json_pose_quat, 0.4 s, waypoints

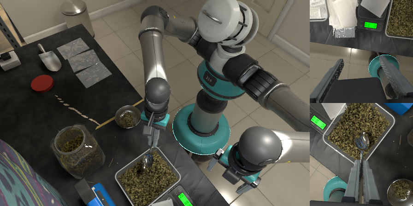R 444 103 136, 19 16 -97, 56 -83 -3, 6. L 364 333 225, 0 0 -100, 25 -97 0, 80. Camera 606 348 822, -32 -45 -83, -82 57 0
{"right": {"position": [0.444, 0.103, 0.136], "rotation": [0.050, -0.949, -0.288, -0.114], "gripper": 0.006}, "left": {"position": [0.364, 0.333, 0.225], "rotation": [0.000, -0.992, -0.124, -0.002], "gripper": 0.080}}

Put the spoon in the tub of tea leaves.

{"right": {"position": [0.451, 0.131, 0.136], "rotation": [0.031, -0.955, -0.279, -0.095], "gripper": 0.000}, "left": {"rotation": [-0.001, -0.992, -0.124, -0.002]}}
